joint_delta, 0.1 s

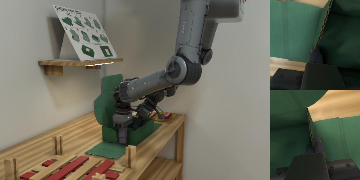R joints 14 27 -73 81 13 -50 65, 399 -120 821, 50 0 -86, 0 -100 0, 6. L joints -1 7 -25 78 -22 -74 45, 361 118 824, 0 0 -100, 0 -100 0, 0. Torso joints 655. Base. Camera -161 1187 1241, 40 -90 -16, -92 -40 1

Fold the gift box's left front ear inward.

R499497496488503511500494 L509488457490530499513500 B500500500
